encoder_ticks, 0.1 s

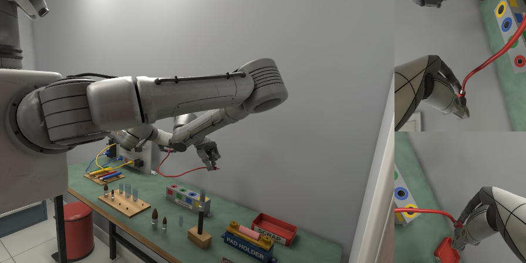R joints 92 55 -110 124 35 -75 80, 639 -192 226, 14 -46 -88, 96 29 0, 2, tips 18 38 121, 19 62 124, 7 49 67, -11 47 60. L joints 67 45 -85 118 7 -73 34, 675 84 226, 63 42 -65, -57 82 -2, 3, tips 17 -36 122, 19 -62 123, 7 -49 67, -11 -47 60. Torso joints 808. Base. Camera -106 -650 567, 79 58 -22, 60 -79 6
3098,2678,796,3459,2452,1197,2959,2,18,38,121,19,62,124,7,49,67,-11,47,60,2805,2564,1078,3385,2127,1222,2434,3,17,-36,122,19,-62,123,7,-49,67,-11,-47,60,808,0,0,2048

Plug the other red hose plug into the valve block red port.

3091,2713,792,3479,2402,1278,2887,0,19,63,110,25,36,106,7,49,67,-11,47,60,2804,2577,1074,3405,2120,1266,2411,0,19,-49,116,20,-52,119,7,-49,68,-11,-47,60,808,0,0,2048
